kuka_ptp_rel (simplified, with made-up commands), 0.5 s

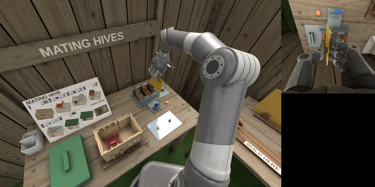R joints 9 35 31 75 -35 82 -132, 690 157 1045, 6 13 -99, -64 76 6, 0, tips 0 -12 176, 30 10 178, 0 9 178, -30 10 178. Torso joints 697. Base. Head 9 47. Camera 19 169 1566, 67 11 -73, 16 -99 0

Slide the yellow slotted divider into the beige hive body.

PTP_REL {A1 1.55, A2 -15.83, A3 4.86, A4 20.84, A5 9.12, A6 -7.79, A7 8.21}
GRIP(0.4)
